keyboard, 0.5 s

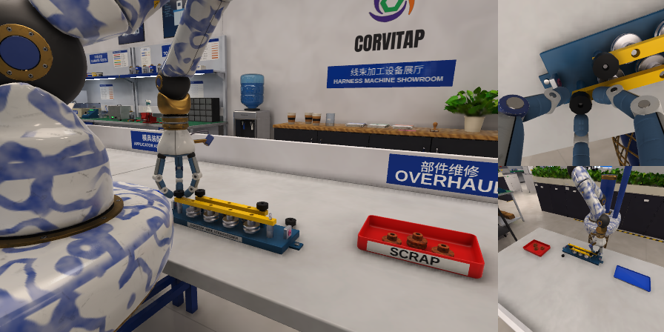R -169 217 686, 0 100 0, 18 0 -98, 30, tips 0 -23 146, 20 12 146, -20 12 147. Base. Camera 1111, 0 22 98, 100 0 0

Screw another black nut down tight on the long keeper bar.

> a1 r1 q2 x9 thumb 0 4 -1 index -4 -2 0 middle 4 -3 1
